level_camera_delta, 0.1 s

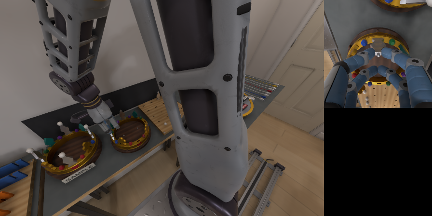R -225 386 317, 11 99 10, -61 -1 79, 10, tips 18 -12 147, 18 14 147, -18 6 147, -18 -8 146. Camera 487, 0 65 76, 100 0 0

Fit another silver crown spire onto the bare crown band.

R500497500500500500501t500500499i500501499m500500499r500499499
